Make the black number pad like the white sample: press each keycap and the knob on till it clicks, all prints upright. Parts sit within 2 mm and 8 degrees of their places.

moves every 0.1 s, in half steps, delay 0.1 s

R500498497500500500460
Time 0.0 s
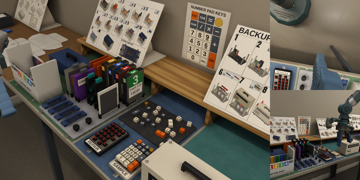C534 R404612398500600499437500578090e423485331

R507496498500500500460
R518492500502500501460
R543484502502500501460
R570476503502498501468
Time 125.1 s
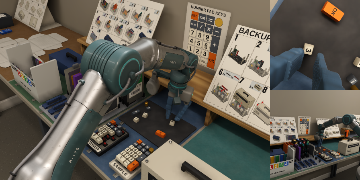C534 R535666448489599505409488539021e489569374

R501500493500498500500
R502504490500496500500
R502510490500496500500
R500514494
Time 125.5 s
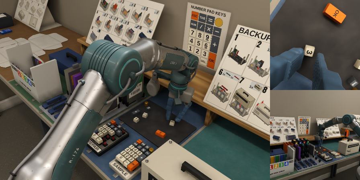C534 R536667446489599504408488538021e489569374

R501518497
R501520497
R501512497
R501502497502500499488
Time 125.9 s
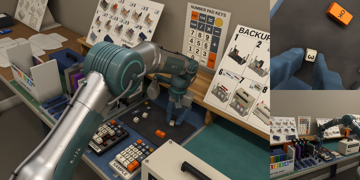C534 R536671446489599504408488538021e490571374

hold
hold
hold
R499492498
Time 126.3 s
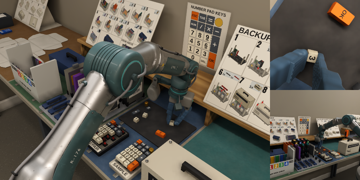C534 R536671446489599505408488537015e490570374

R499466498
R497440497500502500500
R483436490501514502500
R466454481501530502500
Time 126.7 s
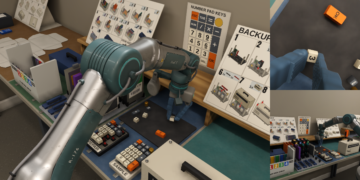C534 R535663446489599505410488541015e488566372

R436474470501558502500
R410486459501582502500
R393494450501598502500
R389494446503602503500
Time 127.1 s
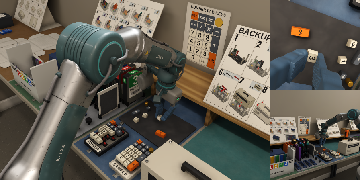C534 R519660438493599511442487581015e476552362

R388496444503606502500
R389496446504606502500
R393496448504600501500
R399496450504594502500
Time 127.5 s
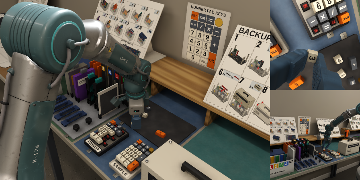C534 R496660428503599516512484598015e460540349

R404502451502590502500
R408508453502588501500
R429510465501568502500
R456512477501542502500
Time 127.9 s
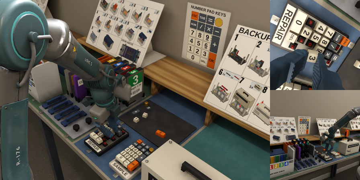C534 R478661419512598514564482575015e450536342

R483508489500520503500
R495504494
R500498497500502500500
hold
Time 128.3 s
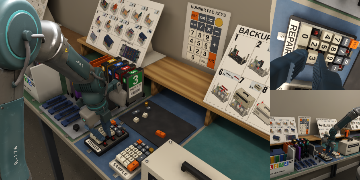C534 R476663417512598512570483569015e449536342

R499496499
hold
R499498499
R499502496499500501500
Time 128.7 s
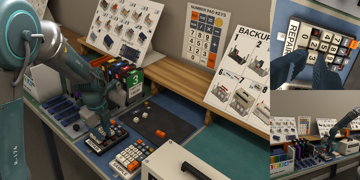C534 R476663418513598512570482569015e449536342

R499508496497500503500
R500510497
R499508499
R500502497501500499510
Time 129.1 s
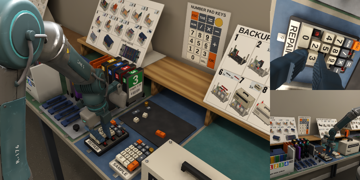C534 R475665417511599511571484569015e449537344

R500500497501500499503
hold
hold
hold
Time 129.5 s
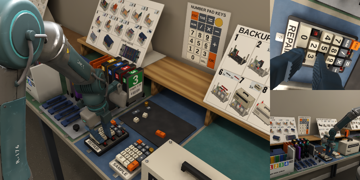C534 R476665417512599511570484569017e449537344

hold
hold
hold
R500492497493502507500
R499484496486502514500
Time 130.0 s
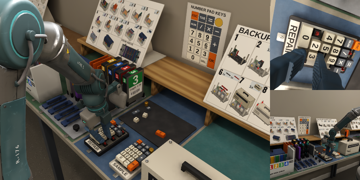C534 R476665417512599511570484569017e450537344

R490486490486500517500
R483494483490498513500
R487502485494500506500
R494508492
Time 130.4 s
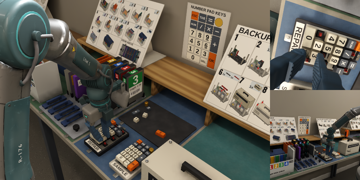C534 R473663416501600502571498570018e451537346

R500516497
R501522499
R500524497
hold
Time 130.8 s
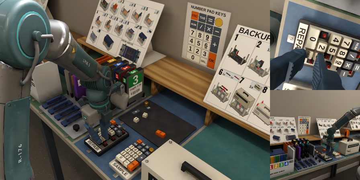C534 R473664415501600502572497570018e451538347

hold
R500502497
R503484500497500500503
R513474510500498497500
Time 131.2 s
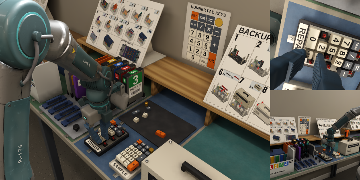C534 R473663415501600501572498570018e451538346

R527470524506494494500
R552480549510488490500
R574490573513484487500
R587496588517482486500
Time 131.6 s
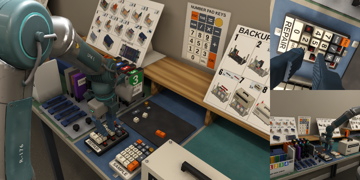C534 R483660425507600507566490575021e454539349

R593496591519482486500
R594496593519480485500
R593498592519480485500
R587510588520482486500
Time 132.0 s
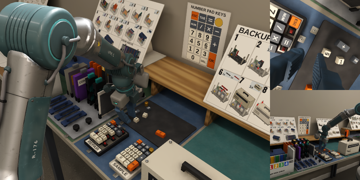C534 R502660444513597520554476581021e461545359

R577522577518484488500
R553530552514488492500
R530526529510494494500
R510514510
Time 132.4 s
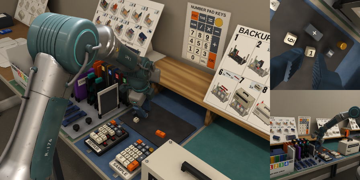C534 R514665456517594530545466582021e468552366

hold
hold
hold
R502508499
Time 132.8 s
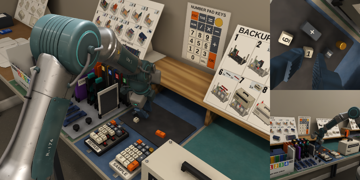C534 R514666457517593531545464582021e468552367

R503518496
R503520496
R500512496500500500497
R498506496
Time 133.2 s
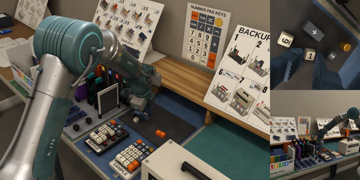C534 R514670457517593531545464582021e469554368

R497500495500500500493
R498498496
R501500497500500500494
hold
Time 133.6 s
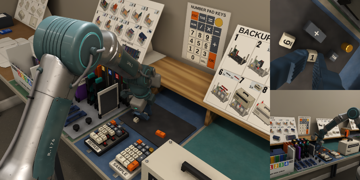C534 R514670457517593531545464582013e469554368

hold
R498498496500500500504
R498492496
R499466498
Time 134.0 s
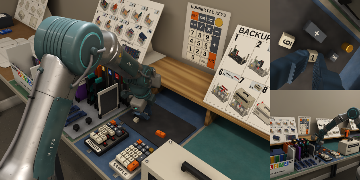C534 R514670456517593531545464582012e469554368

R499434498502498499500
R494416494502486499500
R488418490500470500500
R479442486500446500500
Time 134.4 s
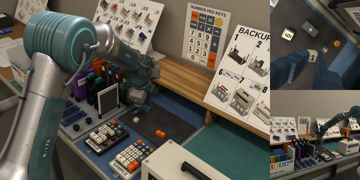C534 R513656456515593533536464586012e466548361

R468466481500426500500
R459486475501410502500
R457492472500402502500
R455498471500398502500
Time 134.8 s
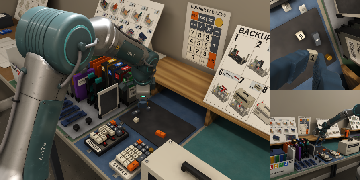C534 R505652451493593536482463591012e468546357

R455500469500398502500
R454498469499398502500
R455498467499398502500
R456500465499398501500
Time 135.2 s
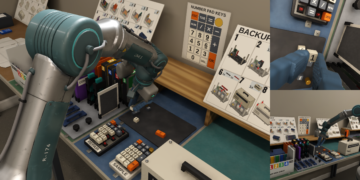C534 R496651446471593523426463556012e471548359

R458500465500398503500
R459500465499398503500
R460498464498398501500
R460498464498398500500
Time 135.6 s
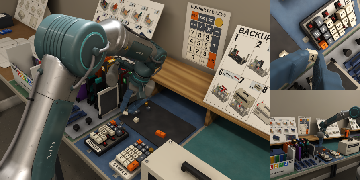C534 R488652439462592498408462494012e471552365

R462498465498398502500
R466498464498398501500
R465498466497398501500
R465496466500398500500
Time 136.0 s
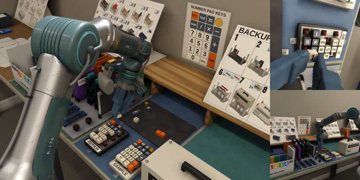C534 R480652432472592472436461434012e465554370

R466496469500398500500
R469496468499400498500
R469498470497400499500
R469498472498400500500
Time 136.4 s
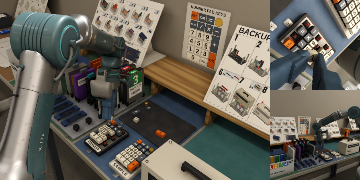C534 R474652426498592461495461408012e455551369

R469500476498400500500
R471516476500406500500
R473536479501416498500
R480544485500440500500
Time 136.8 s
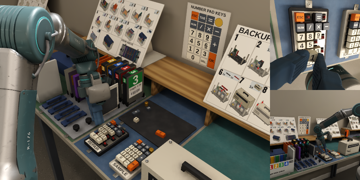C534 R468656421523592467552460425012e445546364

R487538491500464500500
R495522493
R499508496500496500500
hold
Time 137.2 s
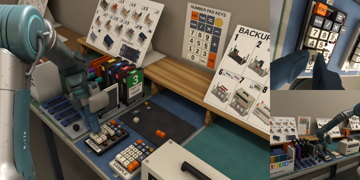C534 R467661420528591471564459435012e443546364

hold
R499498499504502501500
R500500500506502503500
R501506499
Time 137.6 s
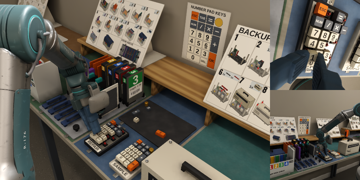C534 R467662421527592472564461434012e444545363

R501510499501500501500
R500508497
R499502499500500500510
R500500497500500500505
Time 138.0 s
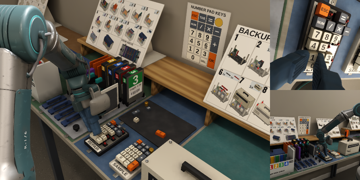C534 R467664421527592473564462433013e444546364

hold
R500498497
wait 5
R501500496
hold
hold
R500494497516500515500
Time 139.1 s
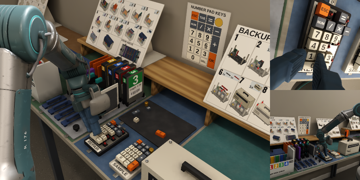C534 R467664421527592473564462434017e444546364

R499490499530500529500
R492490506538500535500
R482496516537500534500
R486500514523500522500
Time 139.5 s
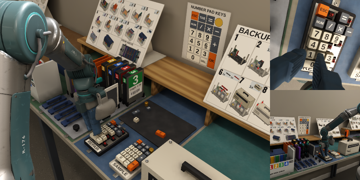C534 R466663422508599492569488429017e448540353

R494506506
R497516500501500501500
R500522497
R499524496
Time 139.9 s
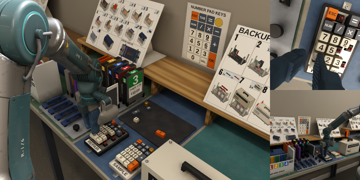C534 R464664423501600499570499428017e449540353

hold
hold
R500504497
R503488497500502500503
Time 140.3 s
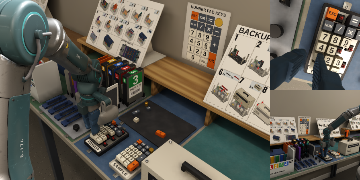C534 R464664423501600499570498428017e449540353

R518476498499512499500
R540472497496528496500
R578482498490552493500
R609492499484574492500
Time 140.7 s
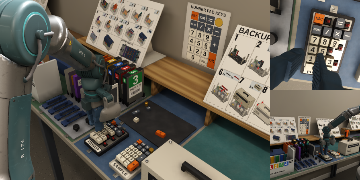C534 R472660424503600495554494416020e451541353

R631498500479588491500
R634498501477592494500
R635498500476592497500
R633500500478592502500
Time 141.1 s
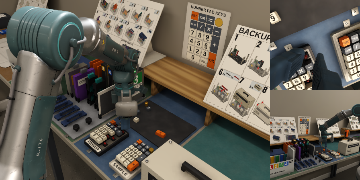C534 R499660425497598478494478403020e466550364

R624512501480588503500
R607522502483576506500
R574530501487552505500
R540528498493530504500
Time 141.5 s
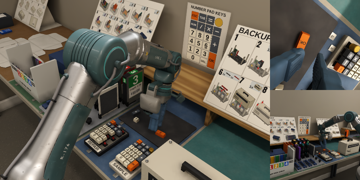C534 R521664425480594471447465423020e484565373

R513516498
hold
R499496498500500497500
hold
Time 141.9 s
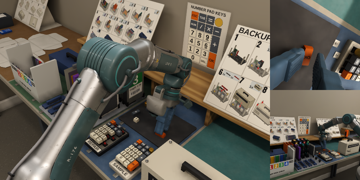C534 R523666425478593472443464426020e486568374

R499498498
hold
hold
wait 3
R498506501
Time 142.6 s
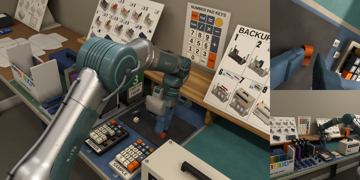C534 R523666425478593471443464426020e486567374

R498516501
R500518500
R502512499501500502497
R502506499
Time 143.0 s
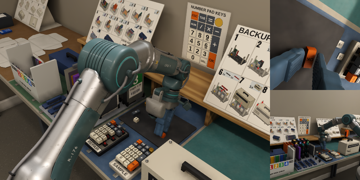C534 R523669426478593472443464426020e487569375

R500502500500500500494
R500500500
R499500498502500499493
hold
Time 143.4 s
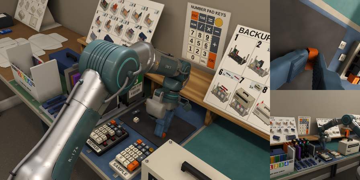C534 R523670426478593472443464426013e487570375

hold
R500498497500500500504
R500494497
R500470497
